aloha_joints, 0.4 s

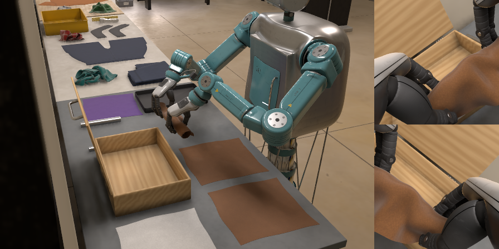R joints 44 17 -37 107 26 -88 41, 522 -67 1012, -1 21 -98, 99 15 2, 17, tips 16 25 124, 21 59 126, 4 55 126. L joints 62 28 -64 108 34 -81 69, 513 54 1011, 1 -21 -98, -100 5 -2, 22, tips 18 -21 125, 22 -59 127, 1 -56 126. Torso joints 371. Base. Camera 924 1273 1736, -30 -82 -48, -94 35 0
[1.075, 0.490, -1.114, 1.893, 0.589, -1.409, 1.203, 0.22, 0.018, -0.021, 0.125, 0.022, -0.059, 0.127, 0.001, -0.056, 0.126, 0.766, 0.295, -0.647, 1.859, 0.454, -1.531, 0.709, 0.17, 0.016, 0.025, 0.124, 0.021, 0.059, 0.126, 0.004, 0.055, 0.126, 0.371, 0.000, 0.000, 0.000]

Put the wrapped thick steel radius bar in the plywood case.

[1.077, 0.491, -1.113, 1.895, 0.592, -1.410, 1.200, 0.07, 0.019, -0.064, 0.109, 0.019, -0.032, 0.114, 0.005, -0.042, 0.119, 0.769, 0.295, -0.646, 1.860, 0.457, -1.536, 0.709, 0.02, 0.020, 0.064, 0.109, 0.019, 0.032, 0.114, 0.005, 0.040, 0.118, 0.371, 0.008, 0.011, 0.000]
